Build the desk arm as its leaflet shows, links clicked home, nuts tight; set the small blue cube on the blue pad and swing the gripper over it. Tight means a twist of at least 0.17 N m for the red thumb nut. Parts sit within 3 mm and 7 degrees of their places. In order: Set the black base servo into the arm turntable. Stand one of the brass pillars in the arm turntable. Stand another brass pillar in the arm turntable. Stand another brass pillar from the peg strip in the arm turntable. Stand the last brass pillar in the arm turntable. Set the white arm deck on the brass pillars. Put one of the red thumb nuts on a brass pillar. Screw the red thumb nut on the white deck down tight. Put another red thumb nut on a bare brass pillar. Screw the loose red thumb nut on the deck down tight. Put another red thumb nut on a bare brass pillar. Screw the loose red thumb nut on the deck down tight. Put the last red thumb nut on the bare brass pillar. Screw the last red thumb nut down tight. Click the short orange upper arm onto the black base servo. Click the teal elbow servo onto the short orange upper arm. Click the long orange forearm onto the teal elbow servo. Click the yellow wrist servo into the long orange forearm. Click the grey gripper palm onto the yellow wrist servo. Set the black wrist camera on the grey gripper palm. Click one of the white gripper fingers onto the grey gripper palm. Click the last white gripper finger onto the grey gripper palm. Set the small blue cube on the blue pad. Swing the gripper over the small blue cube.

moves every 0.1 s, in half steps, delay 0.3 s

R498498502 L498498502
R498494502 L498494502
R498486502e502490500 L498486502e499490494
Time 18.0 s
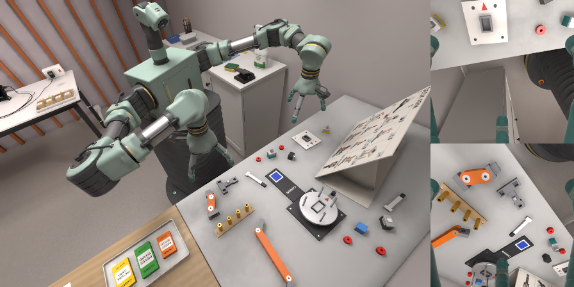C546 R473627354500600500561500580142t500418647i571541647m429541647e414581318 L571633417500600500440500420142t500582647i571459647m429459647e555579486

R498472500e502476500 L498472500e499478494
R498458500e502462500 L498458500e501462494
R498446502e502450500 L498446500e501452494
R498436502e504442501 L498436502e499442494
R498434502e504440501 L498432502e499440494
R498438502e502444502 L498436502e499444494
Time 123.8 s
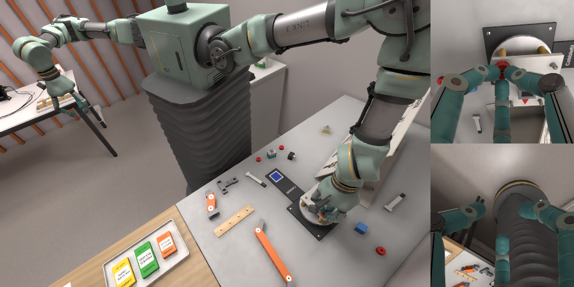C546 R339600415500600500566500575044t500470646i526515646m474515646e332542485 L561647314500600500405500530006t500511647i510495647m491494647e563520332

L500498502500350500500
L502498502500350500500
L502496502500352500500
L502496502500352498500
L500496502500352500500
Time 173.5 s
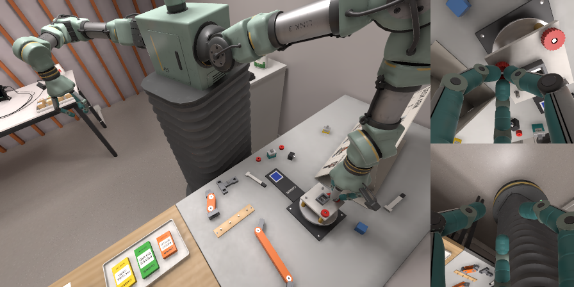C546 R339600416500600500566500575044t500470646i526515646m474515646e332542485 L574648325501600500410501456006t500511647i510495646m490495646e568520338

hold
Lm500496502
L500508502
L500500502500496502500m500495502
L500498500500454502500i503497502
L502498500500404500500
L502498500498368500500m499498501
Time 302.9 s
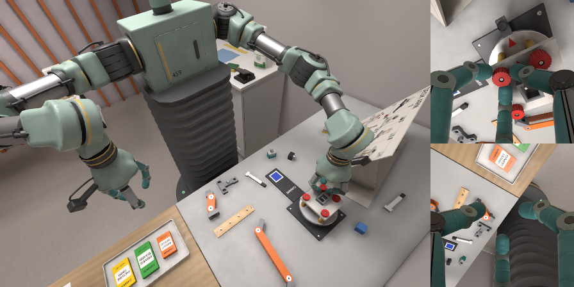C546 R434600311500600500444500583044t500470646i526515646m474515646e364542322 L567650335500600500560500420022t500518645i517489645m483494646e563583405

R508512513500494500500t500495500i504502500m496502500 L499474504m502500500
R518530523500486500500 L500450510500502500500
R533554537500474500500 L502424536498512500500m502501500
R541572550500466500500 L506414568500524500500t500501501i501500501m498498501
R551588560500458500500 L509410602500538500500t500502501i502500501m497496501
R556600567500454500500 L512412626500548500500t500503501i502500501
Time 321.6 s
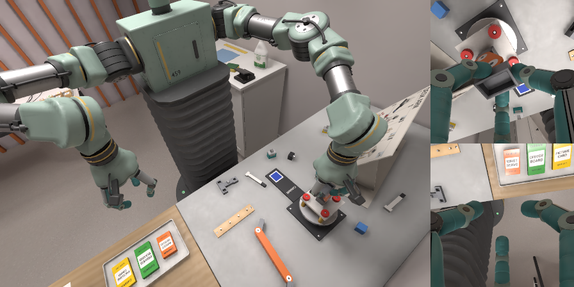C546 R434600312501600500400501510050t500467646i529516647m472516646e366529324 L557630322500600500416501445025t500520645i519489645m483490645e553551389

L503488506
L503484506
hold
L503484508
hold
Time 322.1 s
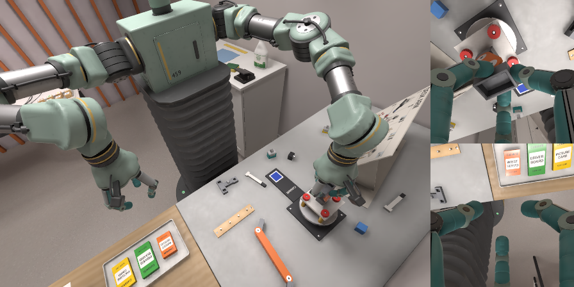C546 R435600312500600500400500510050t500467646i529516647m472516646e366529323 L557630321500600502416501445023t500518644i519492645m482493645e553550389

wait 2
Lt500479489i471515481m529515480
Lt500493497i489506495m511505495
Lt500501500i501500500m500499500
Lt500502500i501499500m499499500
Lt500502499i502498499m498498499
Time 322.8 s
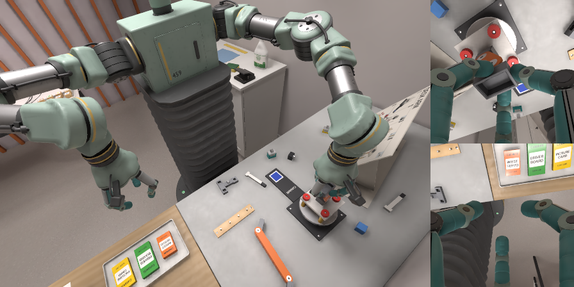C546 R435600312500600500400500510050t500467646i529516647m472516646e365529324 L557629322500600502416501445024t500519645i520492645m482493645e554550390

Lt500502499i502497499m497498499
Lt500502499i502498500
hold
L499496504
L499476504
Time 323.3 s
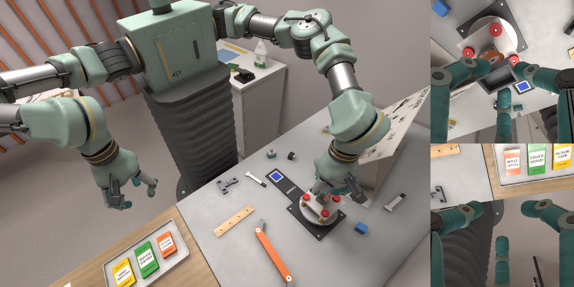C546 R434600312500600500400500510050t500467646i529516647m472516646e366529324 L558628322500600501417501445033t500524644i524489645m478491645e554549390

L500458510500502500500t500505502i501497501m499496501
L508460535500514500500t500501501i496499499m503499500
L518480570500530500500t500502502i500498501m498497501
L528514605500546500500t500498500i495502499m504502499
L530540625498556502500t500501501i502499501m497498501
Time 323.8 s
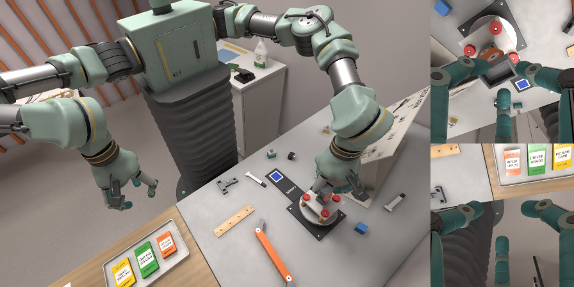C546 R434600312500600500400500510050t500467646i529516647m472516646e366529324 L558623323501600502415501447037t500527645i524487646m478488645e555545391

L519558635498562502500m498498501e586514601
L507564637500564502500
L489564636500566502500
L476566634500568502500
L464566632500568502500
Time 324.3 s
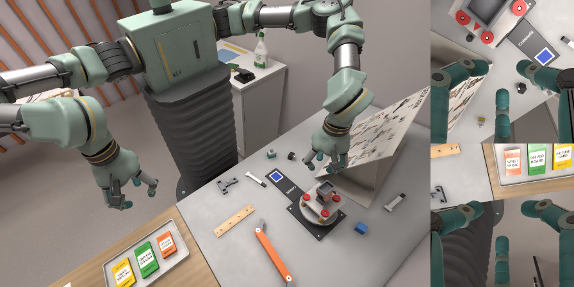C546 R435600312500600500400500510050t500467646i529516647m472516646e366529324 L562631348501600500401501484039t500528646i524486646m477486646e574544412

L453566628500568502500
L440566622500566500500
L428564614500564500500
L424556598500558500500
L425548584500550502500
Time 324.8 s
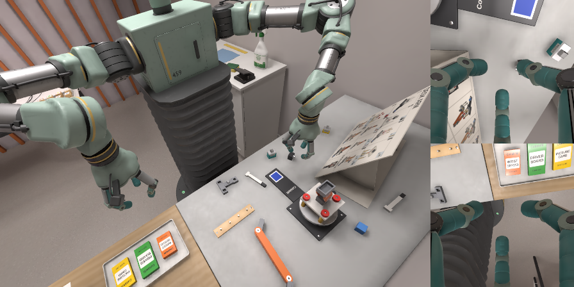C546 R435600312500600500400500510050t500467646i529516647m472516646e365530324 L554646376500600500406500535039t500528647i524486646m476486646e584553430

L438536563500538502500
L454526549500528502500
L474514527
hold
L497500505
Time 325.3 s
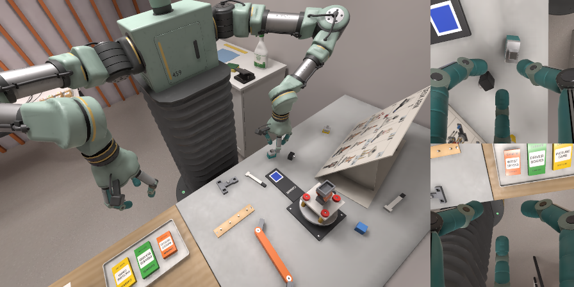C546 R435600312500600500400500510050t500467646i529516647m472516646e366530324 L539656392500600500424500565039t500528647i524486646m476486646e584562433

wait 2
L503516504500502498500
L505536503500506498500
L505552503
L504554501
L502550502
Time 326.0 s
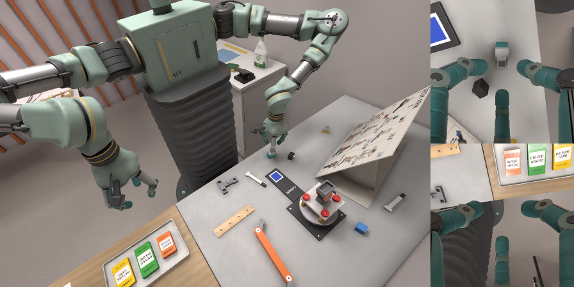C546 R435600312500600500400500510050t500467646i529516647m472516646e366529324 L538659394500600500427500568039t500528647i524486646m476486646e584565433

L500542502t500496500i497501500m503502500
L498526502t500495500i496502500m504502500
L500512502498502500500t500495500m504502500
Lt500495500i496502500m504502500
Lt500495500i496502500m504502500
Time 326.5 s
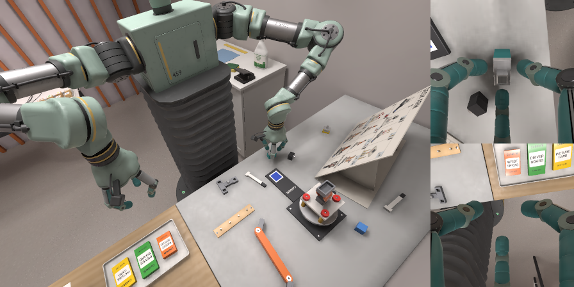C546 R435600312500600500400500510050t500467646i529516647m472516646e366530324 L539670394500600500428500569036t500526647i523487646m477487646e582572433

Lt500495500i496502500m504503500
Lt500495500i496502500m504503500
Lt500500499i496502500m500501500
Lt500497498i496503498m505503498
Lt500491496i490506494m511507494
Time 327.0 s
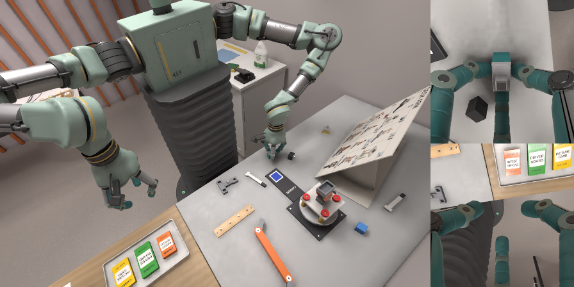C546 R435600312500600500400500510050t500467646i529516647m472516646e366530324 L539671394500600500429500570024t500518647i518489647m483490647e582573433

Lt500487494i486509491m516509491
Lt500490496i489507494m512506494
hold
hold
L498476502
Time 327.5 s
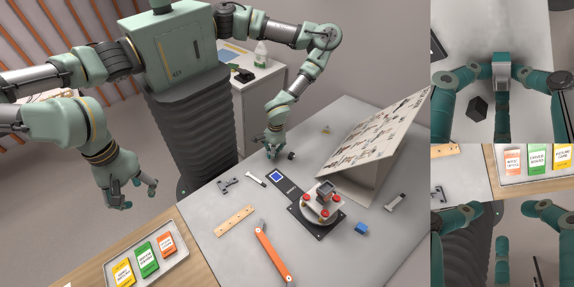C546 R435600312500600500400500510050t500467646i529516647m472516646e366530324 L539671394500600500428500570020t500517646i516491646m484491646e582573433

L500452498500504500500
L505428481500522500500
L509420460500548500500
L517420434500576498500
L520424415500596498500
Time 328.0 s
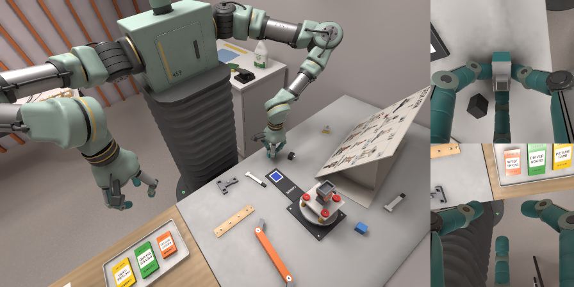C546 R435600312500600500400500510050t500467646i529516647m472516646e366530324 L539667394500600500429500571020t500517646i516491646m485491646e583568433

L522426405502608498500t500489495i488508494m512508494
L524428403502612500500t500488494i486509492m514509492
L524428405502612500500t500486493i485510491m516509491
L524428405500612500500
L522428405500614498500
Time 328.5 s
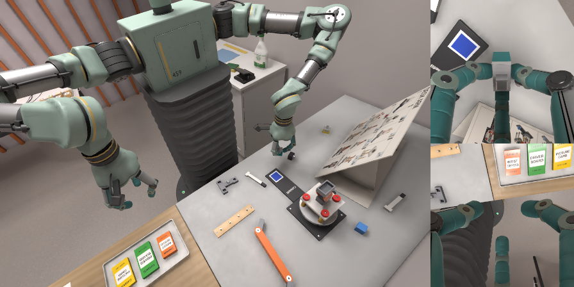C546 R435600312500600500400500510050t500467646i529516647m472516646e366529324 L543650378501600500484500599020t500517646i516491646m485491646e581555424

L524428405500614498500t500487494
L524428405500614498500
L524428405500612498500
L524428405500612498500
L524428405500612498500
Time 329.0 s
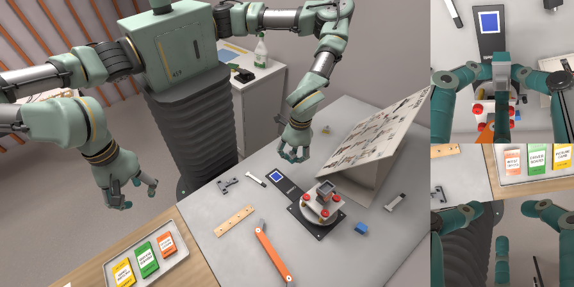C546 R435600312500600500400500510050t500467646i529516647m472516646e366530324 L549635356501600500563499578019t500517646i516491646m485491646e576550415

L524428405500614498500
L522432407502612498500
L522446413502606498500
L519466424500594498500m514510492
L514500451500564498500
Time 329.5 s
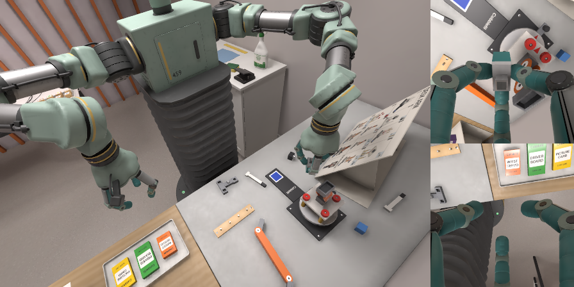C546 R435600312500600500400500510050t500467646i529516647m472516646e366530324 L554620335501600499600499505019t500517646i516491646m485491646e567550402

L508524478
L504530497500510498500
Lt500491496i490507495m510506495
hold
L499498504498500500500
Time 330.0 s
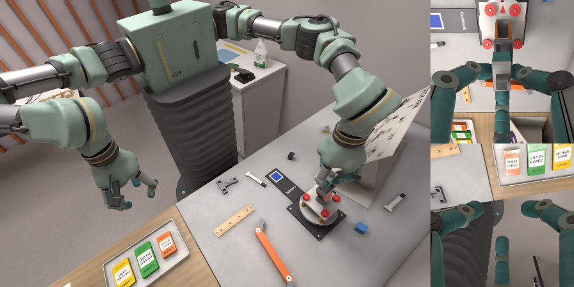C546 R434600312500600500400500510050t500467646i529516647m472516646e366529324 L557618322502600500589499454019t500517646i516491646m485492646e558555393

hold
hold
L501500504
L502504502502500500500
L502510502
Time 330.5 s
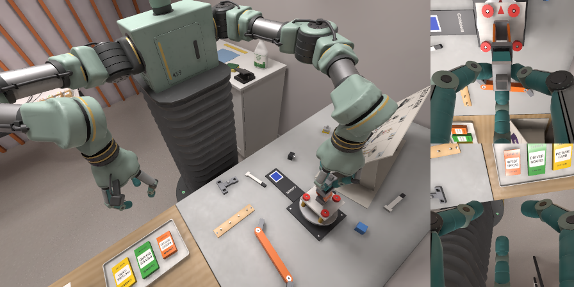C546 R434600312500600500400500510050t500467646i529516647m472516646e365529324 L557619322502600499589498454019t500517646i516491646m485491646e558555393

L500514502
L499516504
L499514504
L499514504t500490496i489509494m510507495
L501514504i490508494m509506495
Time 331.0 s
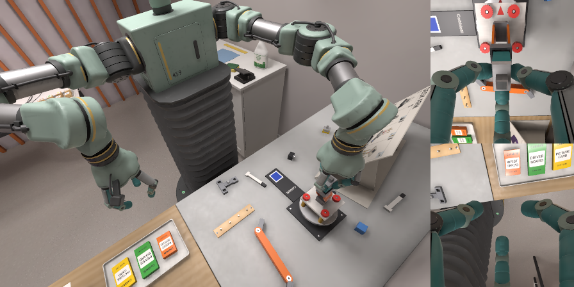C546 R435600312500600500400500510050t500467646i529516647m472516646e366529324 L558621321502600500589499454019t500517646i516491646m485491646e557557392

L501506504
Lt500490495i489508494m510507495
Lt500489495i487509493m512508494
Lt500487494i485510492m513509493
Lt500486493i485511491m514509492
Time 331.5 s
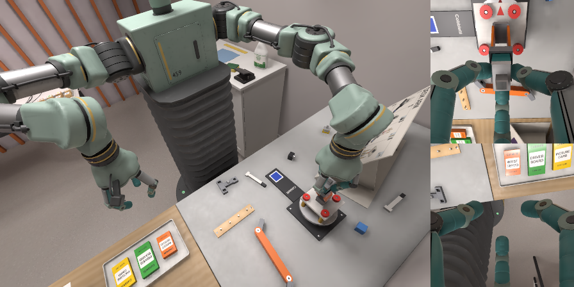C546 R435600312500600500400500510050t500467646i529516647m472516646e366529324 L558624321502600500589498454019t500517646i517491646m485491646e557558392

L499504504t500483491i481513488m518511489
L499508504t500474484i470519477m529517478
L499516504t500470479i465522470m534520471
L501522504
L501526506m532520472
Lt500471481m532520473
L501520506i465521471m533520471
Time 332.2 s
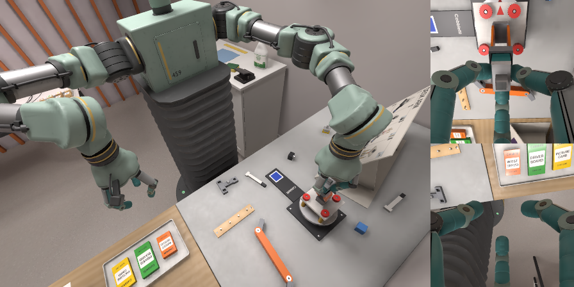C546 R434600312500600500400500510050t500467646i529516647m472516646e366529324 L558624321502600500589498454017t500515645i516491645m487492644e556559392

L501508506
L501494506e497490494
L501488506
L501484506
L499484506
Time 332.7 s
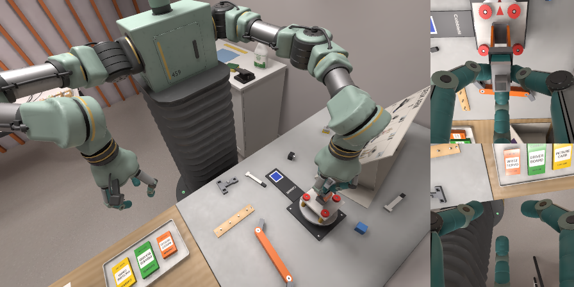C546 R434600312500600500400500510050t500467646i529516647m472516646e366529323 L558624321502600500589498454016t500515645i515490645m487492644e556559392

hold
hold
hold
L499490504
L501496504500498498500
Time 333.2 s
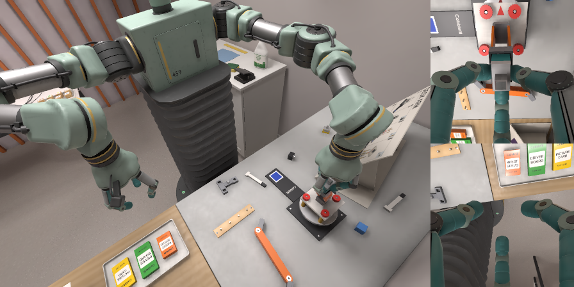C546 R435600312500600500400500510050t500467646i529516647m472516646e365529324 L558624321502600500589499454016t500515645i515491645m487492644e557557392

L500496502500488498500
L504496499500478500500
L506496497500462500500
L509496494500452500500
L513496494500442500500i464520470
L515496493500438500500
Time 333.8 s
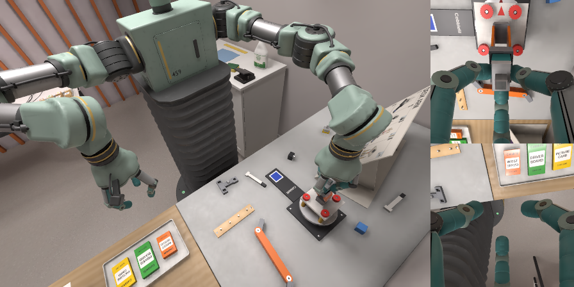C546 R434600312500600500400500510050t500467646i529516647m472516646e365529324 L558624321502600500592498461016t500515645i516491645m488491644e555558391

L517496495500436500500
L516496497500438500500
L516494499498442500500i463520469m531523471
L514494500498448498500
L511494502500466498500
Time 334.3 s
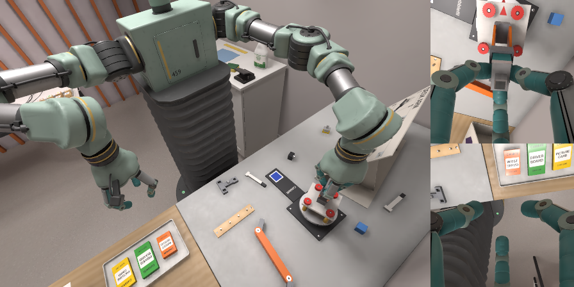C546 R434600312500600500400500510050t500467646i529516647m472516646e366529324 L560624319501600502600499503016t500515645i517491645m489490644e551557388

L507496503500482498500
hold
hold
Li462519469m530523471
Lt500478487i469515479m525518480
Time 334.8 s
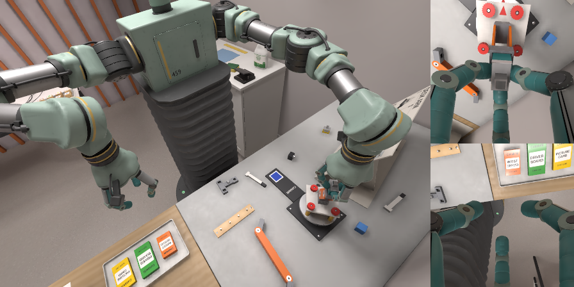C546 R435600312500600500400500510050t500467646i529516647m472516646e366529324 L562624318501600502595498530016t500515645i517491645m489491644e550557387

Lt500492497i488506495m509507495
Lt500501500i501500500m500499500
Lt500502500i501499500m498499500
Lt500503499i502499499m497499499
Lt500504500i501499499m497499500
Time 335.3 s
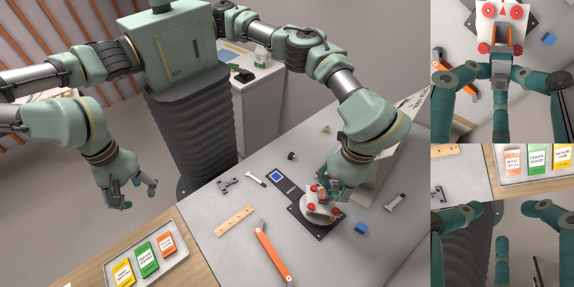C546 R434600312500600500400500510050t500467646i529516647m472516646e366529323 L562624318501600502595498531018t500516645i517490646m488490645e550557387

Lt500503500i501500499
hold
L499494506
L499480506
L497460509
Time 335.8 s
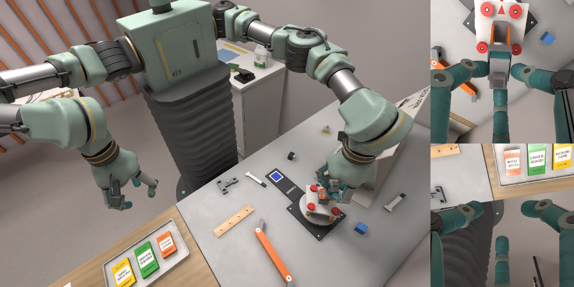C546 R435600312500600500400500510050t500467646i529516647m472516646e366529323 L562624318501600502595498531026t500520645i521488645m485489645e550557387

Re506500499 L494440523e525460516
L491428542
L488438569t500502501i499500501m497499501
L483450590500500502500t500503501m495499501
L480474607t500504501i500499501m495499501
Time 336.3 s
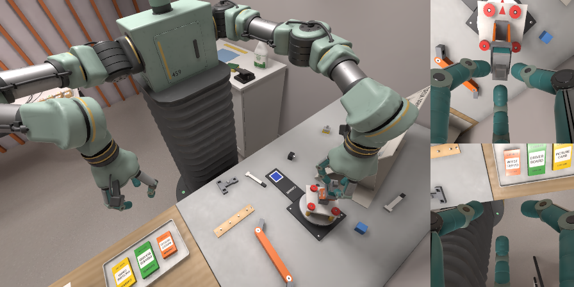C546 R434600312500600500400500510050t500467646i529516647m472516646e366529324 L562616320502600502595498531026t500520645i521488645m485488645e555551390

L476498618
L475524614m498500501
L479544599
L484550574
L489546553
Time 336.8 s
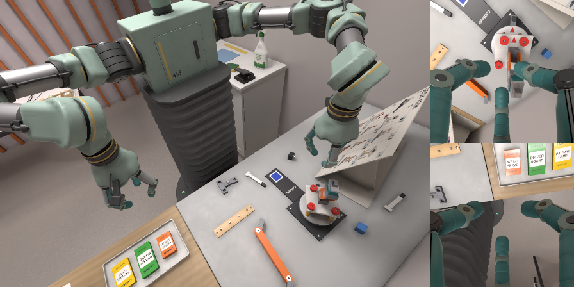C546 R435600312500600500400500510050t500467646i529516647m472516646e366529324 L557611341502600501595498531032t500524646i521488646m480487646e572544409

L494530534
L497514519
L499504508
hold
hold
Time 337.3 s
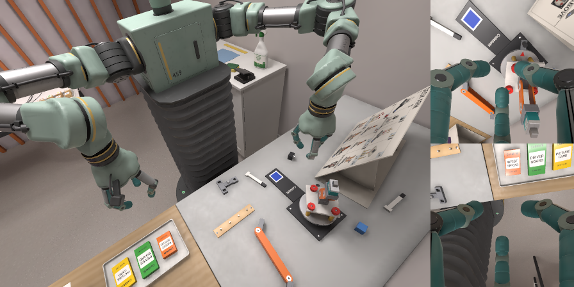C546 R435600312500600500400500510050t500467646i529516647m472516646e366529324 L555620352501600502595498531033t500525646i521488646m479488647e577548417

hold
B502503500
B507513501
B515528501
B521541500
B525548500
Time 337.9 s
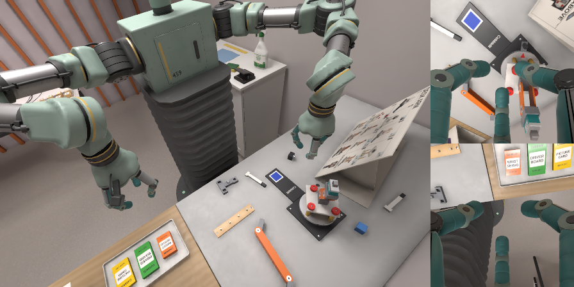C546 R435600312501600500400501510050t500467646i529516647m472516646e368529324 L556620353502600502595498531033t500525646i521488646m479488647e580548417

B527550501
B525547501
B520538500
B513525500
hold
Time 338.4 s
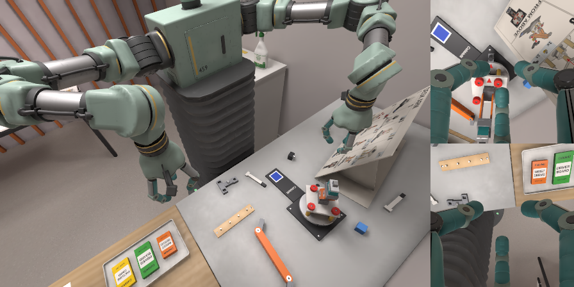C546 R465600315500600500400500509050t500467646i529516647m472516646e395529326 L585621356500600502595499531033t500525646i521488646m479488647e606549421

hold
hold
hold
L509502503
hold
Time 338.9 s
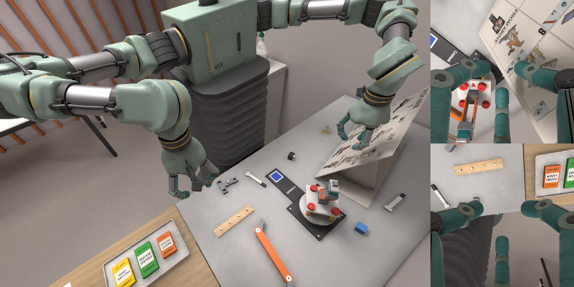C546 R469600316501600500400501510050t500467646i529516647m472516646e400529328 L589620357501600502595498531033t500525646i521488646m479488647e613548421

hold
hold
hold
hold
hold
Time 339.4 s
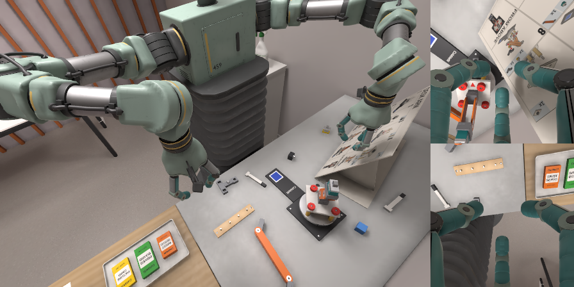C546 R471600316500600500400500509050t500467646i529516647m472516646e401529327 L591621357501600502595499531033t500525646i521488646m479488647e613548422

hold
R504500501t500499500i501501500m499501500 L503498506
R514512498500496500500t500498500i502501500m498501500 L508490523500504500500
R527528489500492500500 L516482546500510500500
R545552478500484500500 L527468574498516500500
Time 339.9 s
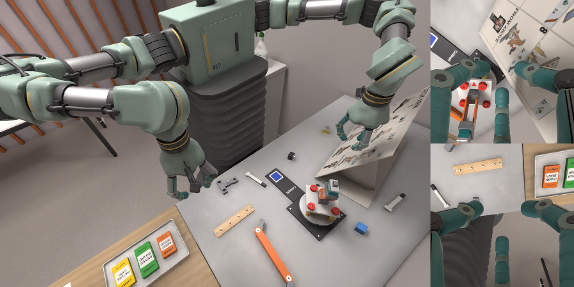C546 R470600316500600500400500509050t500467646i529516647m471516646e401529327 L590620357501600502595498531033t500525646i521488646m479488647e613548421

R560572469498480500500 L535460599498522502500
R575590463498476500500 L543452620498526502500
R582598459498472500500 L547450632500528502500
R586604457500470500500 L550446637500530502500
R586606455500470498500 L548446638500530500500
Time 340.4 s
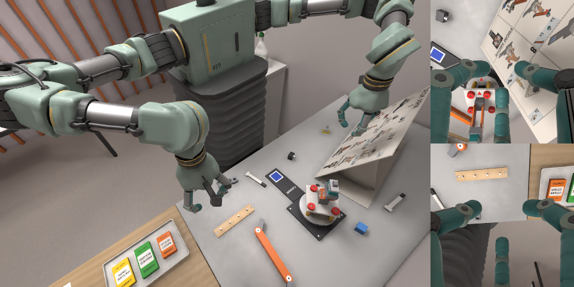C546 R480612310500600500400500498054t500465646i530517647m470517646e413532321 L595614372501600501598499519033t500525646i521488646m479488647e620545438

R587608452500470498500 L545448630500530500500
R587608452498472498500 L538454615500526500500
R585608453498470498500 L530464590500520502500
R583606453498472498500 L521472565500514502500
R578598456498472498500 L511484539
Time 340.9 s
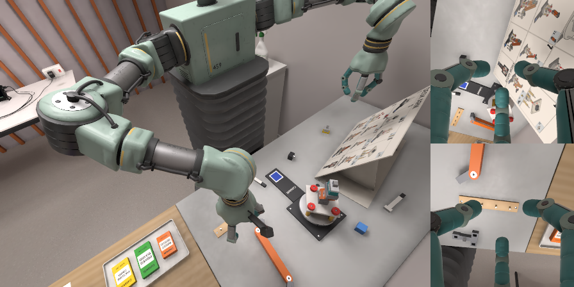C546 R499636300499600501403500476054t500465646i530517647m470517646e437545314 L605604401500600499600500497033t500525646i521488646m479488647e624543469

R569586462498476498500 L503490518502504500500
R553566468498480498500
R537546477498486498500
R520524488
hold
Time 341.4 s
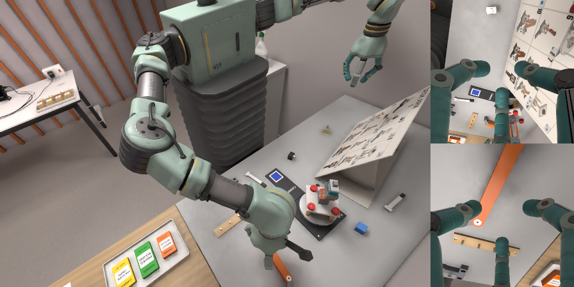C546 R516657292499600500409499458054t500465646i530517647m470517646e459562315 L608600409500600500600500491033t500525646i521488646m479488647e623543479

R500500500
R496498501500500500500
R496498501
hold
L498498500
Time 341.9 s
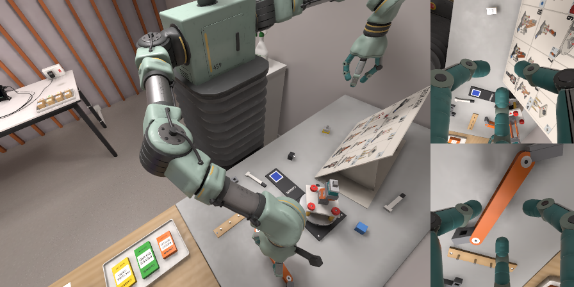C546 R519660290500600499411500455054t500465646i530517647m470517646e463565317 L608600409500600500600500491033t500525646i521488646m479488647e623543478

hold
hold
R496496501 L496496501
R494496499 L494496499
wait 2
L498498500
